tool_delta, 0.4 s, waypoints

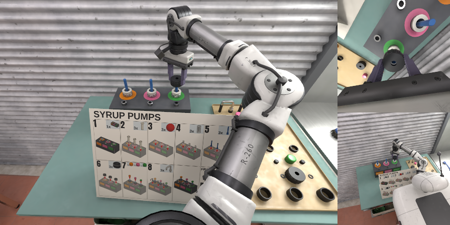R 34 353 567, 0 100 0, -79 0 62, 51. Base. Camera 566, 0 69 72, 100 0 0

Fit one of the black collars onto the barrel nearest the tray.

R500500526500500500490 B500500500
